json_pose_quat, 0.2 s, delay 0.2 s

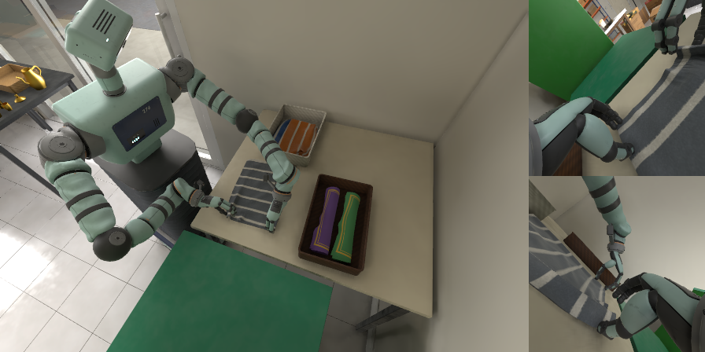R 469 -18 28, 60 13 -79, 77 17 62, 42, tips 13 12 105, 18 67 105, 4 67 105. L 630 40 20, 0 -3 -100, -21 98 -3, 34, tips 13 -16 104, 18 -63 105, 4 -62 105. Base. Camera 879 -287 838, -39 47 -79, 82 56 -7
{"right": {"position": [0.469, -0.018, 0.028], "rotation": [0.205, 0.593, 0.737, 0.254], "gripper": 0.042, "thumb": [0.013, 0.012, 0.105], "index": [0.018, 0.067, 0.105], "middle": [0.004, 0.067, 0.105]}, "left": {"position": [0.630, 0.040, 0.020], "rotation": [0.001, -0.104, 0.994, -0.014], "gripper": 0.034, "thumb": [0.013, -0.016, 0.104], "index": [0.018, -0.063, 0.105], "middle": [0.004, -0.062, 0.105]}, "base": [0.000, 0.000, 0.000]}

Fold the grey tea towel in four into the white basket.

{"right": {"position": [0.485, -0.014, 0.027], "rotation": [0.206, 0.592, 0.736, 0.254], "gripper": 0.046, "thumb": [0.013, 0.009, 0.105]}, "left": {"position": [0.630, 0.040, 0.015]}}
